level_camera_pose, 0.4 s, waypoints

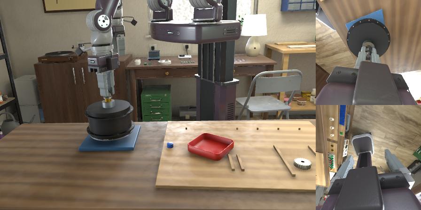R -196 165 1292, 0 100 0, -45 0 89, 94. L -178 237 857, 1 100 0, -54 0 -84, 18. Base. Camera 412, -1 32 95, 100 4 0
R451541573500600500455500589094 L455559464501600500446500416018 B500500500

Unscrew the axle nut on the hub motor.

L455560464501600501473501404030
